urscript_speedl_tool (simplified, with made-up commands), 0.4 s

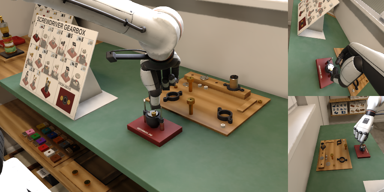R -10 464 787, -1 100 1, -3 -1 100, 2, tips 24 49 155, 25 84 157, 9 61 103, -14 58 93, -31 55 83. Base. Camera 566, -4 49 87, 100 8 0

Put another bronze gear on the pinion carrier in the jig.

speedl(in_tool([-0.179, 0.051, -0.017, 0.00, -0.01, 0.22]), a=5)
rq_move(243)
set_thumb([0.000, -0.006, 0.001])
set_index([0.000, 0.006, -0.002])
set_middle([-0.001, 0.001, 0.002])
set_ring([0.000, 0.000, 0.000])
set_little([0.000, 0.000, 0.004])
set_base([0.000, 0.000, 0.000])
